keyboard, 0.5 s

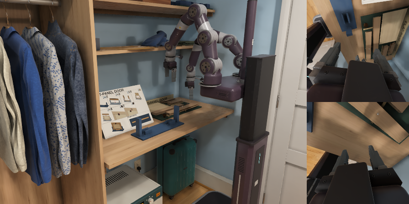R 293 473 1811, 6 100 2, 13 -3 99, 59. L 115 295 1639, 2 98 20, -38 -18 91, 94. Base. Camera 1514, 0 28 96, 100 1 0

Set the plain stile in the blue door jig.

R> a77 f59 w23 k1 q21 l1
